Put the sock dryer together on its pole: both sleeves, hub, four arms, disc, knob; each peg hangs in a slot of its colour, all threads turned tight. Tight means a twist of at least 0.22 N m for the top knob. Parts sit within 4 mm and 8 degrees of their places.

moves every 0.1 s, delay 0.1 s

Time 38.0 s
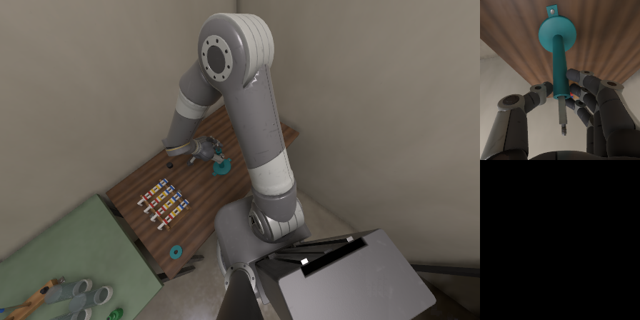C559 R479675364541582540440492579032t500474675i530521677m500529679r470521677e505538323

Ri500512501m500505499r500512501
Rm500502499
hold
hold
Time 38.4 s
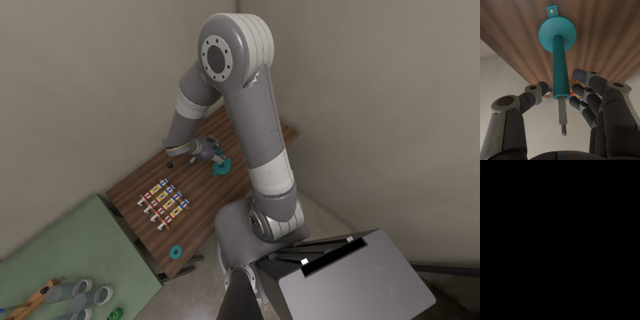C559 R479675364541582540440492579046t500464675i530533678m500534678r470533678e505538323

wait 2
R493493494t500491500i500510500m500508500r500510500
R485484489t500486500i500515500m500514500r500515500
R480475486500502501500
R484472489499505501500
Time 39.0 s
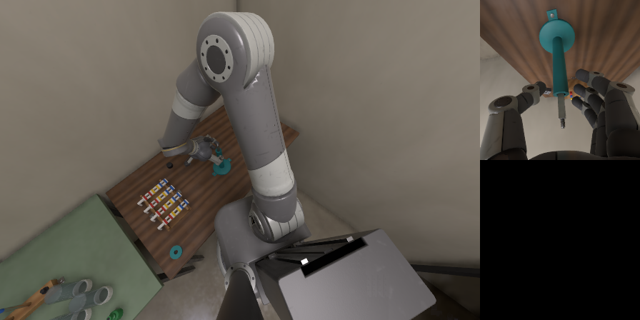C559 R474671361541582540440491579063t500456676i530542678m500542678r470542678e505535318

R511482505497512503500
R540496522496521505500
R555507531496527507500
R555512531496529508500e528502518
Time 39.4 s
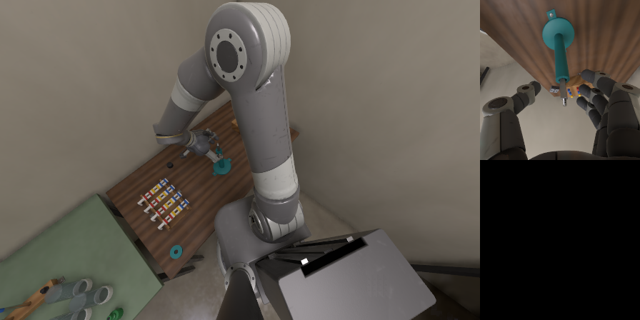C559 R483665365544586527461491592073t500451675i530547678m500547678r470547678e514533318

R554515529497530509500e529505521
R555516530498532510500
R555517530499533510500
R554516529501533510500
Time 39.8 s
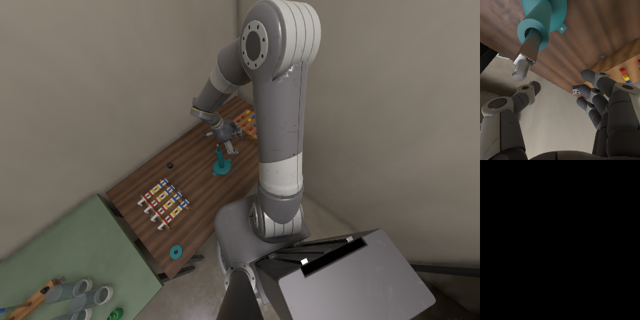C559 R507672378538592503509494599073t500451675i530547678m500547678r470547678e526536327

R554516528503533510500
R555516528504534510500e537511514
R555516528505533510500
R555517528506532509500
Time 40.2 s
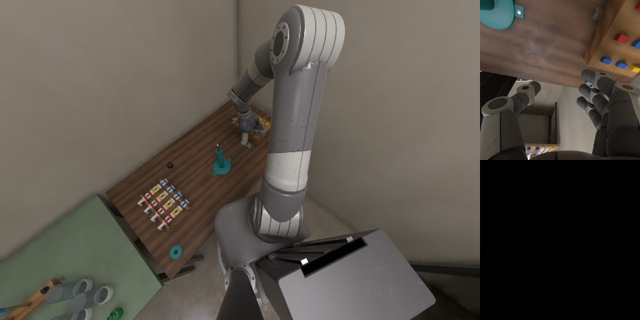C559 R530679390521597490558495581073t500451675i530547678m500547678r470547678e542541334

R554517527507531508500
R553517526508530506500
R550519525508527505500e531516509
R543521522507523504500e529518509
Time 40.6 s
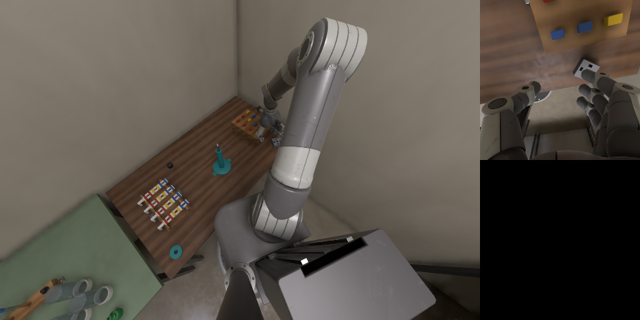C559 R554687402506600494589497545073t500451675i530547678m500547678r470547678e556548339

R534523517506518503500
R523524512505513501500
R511522506503507500500
R502518502
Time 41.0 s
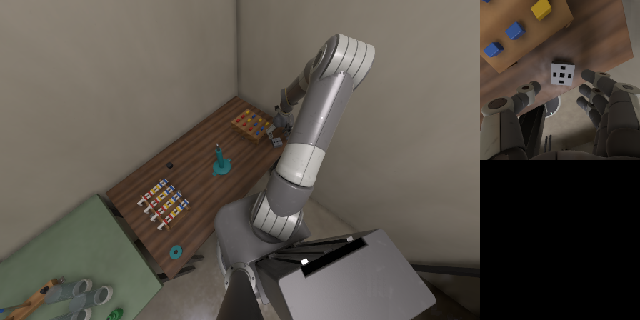C559 R568698409501600499598499521073t500451675i530547678m500547678r470547678e563556344

R499510500
hold
hold
hold
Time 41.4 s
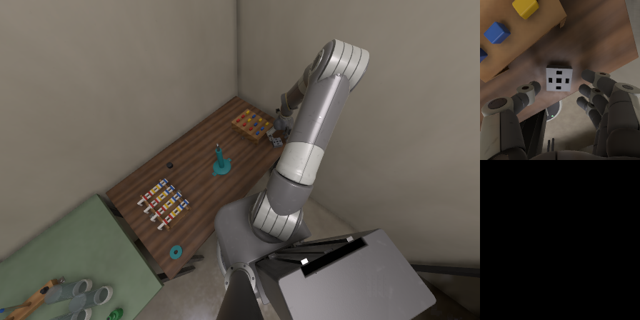C559 R568701409502600500598498520073t500451675i530547678m500547678r470547678e563557345

R499500500
hold
R499500500
hold
R499500500
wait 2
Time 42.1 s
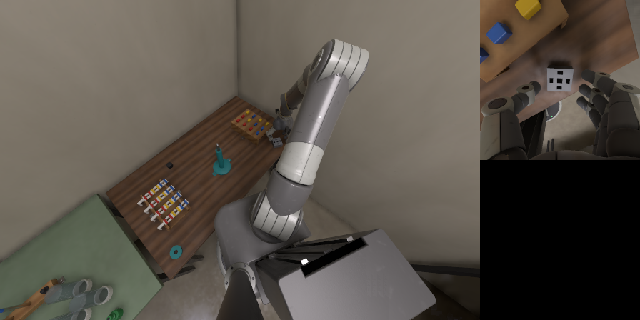C559 R567701409502600500598498521073t500451675i530547678m500547678r470547678e563557345

hold
R500504500
R500509500
R500514500
R501517500
R501518500
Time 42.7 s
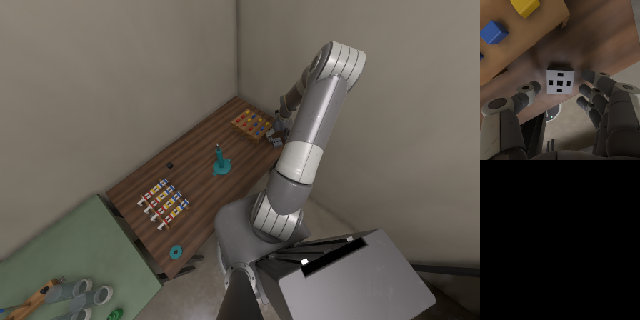C559 R567706409502600500598498521073t500451675i530547678m500547678r470547678e563560348

R500515500
R500511500
R500507500
hold
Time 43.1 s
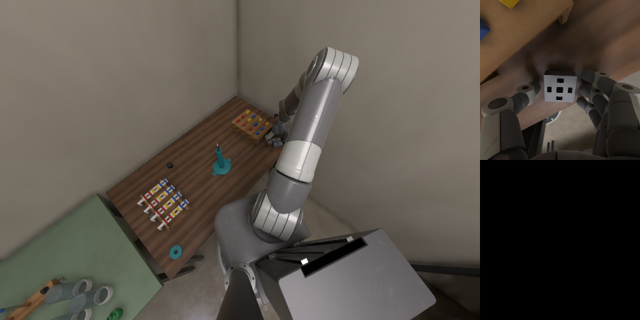C559 R568712409502600500598498520073t500451675i530547678m500547678r470547678e564564350

hold
hold
R500500500
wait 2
R501500500
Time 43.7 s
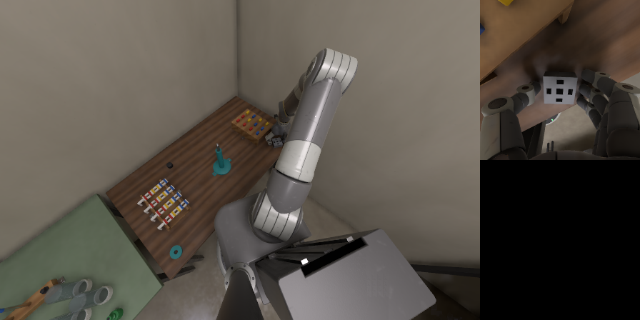C559 R568713409502600500598498521073t500451675i530547678m500547678r470547678e564564350

hold
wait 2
Rt500509500i500492500m500492500r500492500
Rt500512500i500488500m500488500r500488500
Rt500512500i500488500m500488500r500488500
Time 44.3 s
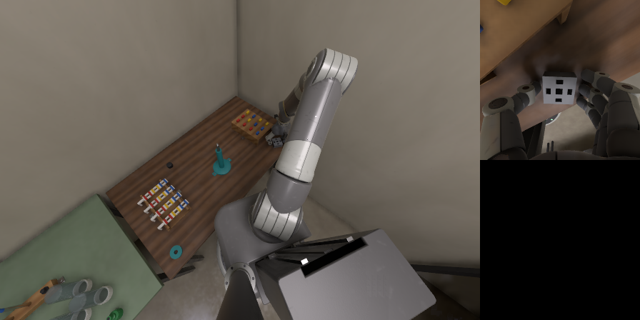C559 R568713409502600500598498521062t500456676i530542678m500542678r470542678e564564350

Rt500502500i500499500m500499500r500499500
Rt500506499i500498500m500498500r500498500
Rt500512498i500496499m500496499r500496499
Rt500515497i500493499m500493499r500493499
Rt500513497i500493499r500493499
R499494500t500514497i500491499m500491499r500491499
R498484499
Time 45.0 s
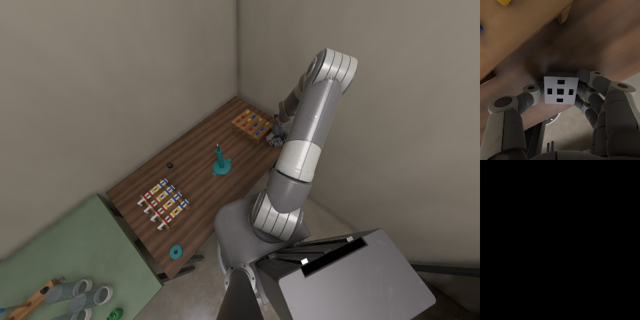C559 R568712409502600500598498521053t500462675i530538678m500538678r470538678e564563350

R492474496500498500500e499481486
R482468491500496500500m500491498
R472465486500494500500
R462465482500492500500
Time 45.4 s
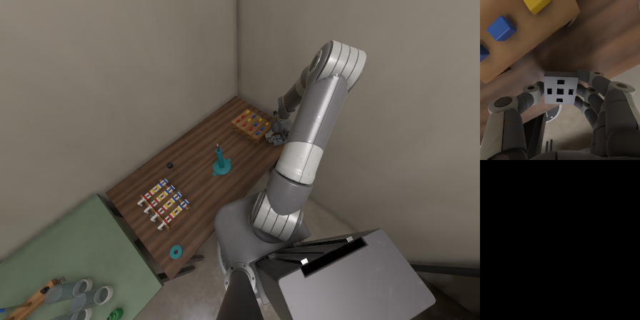C559 R562701406502600501597498524053t500462676i530538678m500538678r470538678e560553342

R458465479499492500500
R456467479499491500500
R456468479499490500500
R455468478499490501500e483478473
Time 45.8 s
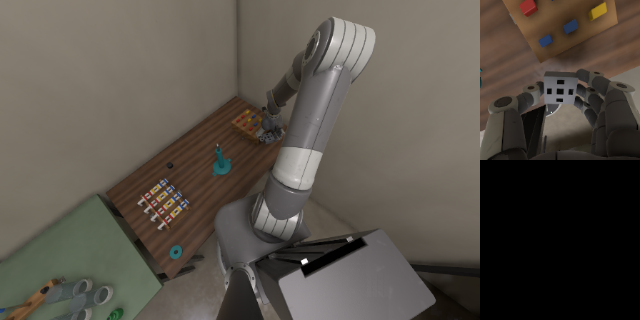C559 R544686397502600501593497537053t500461676i530537678m500537678r470537678e549540331

R455467478499490501500e485479472
R456468478499490500500e483481472
R455468478499490500500
R455468478499489501500
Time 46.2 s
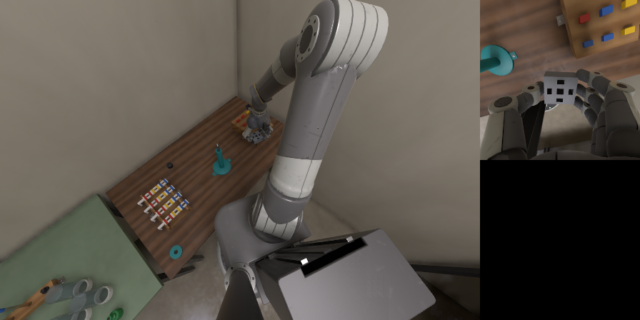C559 R524671388502600502586497551053t500461676i530537678m500537678r470537678e541531318

R456468479499489501500
R455468479499490501500
R454468479499491500500
R455468479499491500500
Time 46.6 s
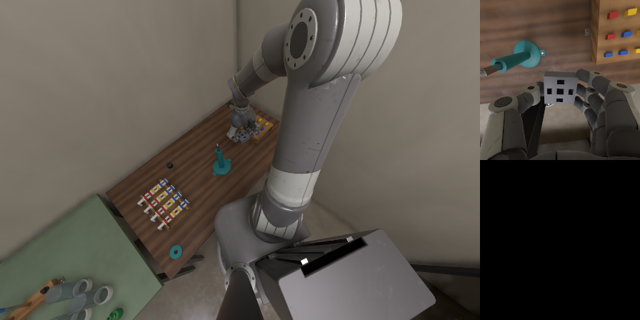C559 R504657378502600502577497564053t500461676i530537678m500537678r470537678e534526305

R456471479499492501500
R459475480499493501500
R464484483499494500500
R471497487499495500500
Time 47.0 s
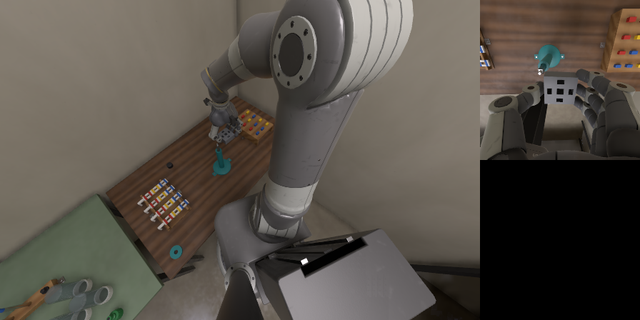C559 R486645369502600502569497573053t500461676i530537678m500537678r470537678e529523297

R481508492499497501500
R492514497
R499512500
R501506501
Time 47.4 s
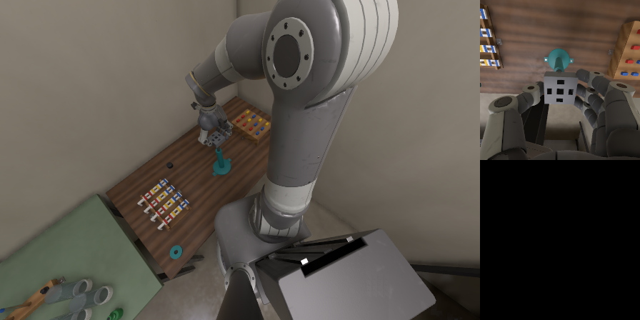C559 R479649366502600501566498575053t500461676i530537678m500537678r470537678e528524301

R500501500
hold
hold
R500504499501499500500
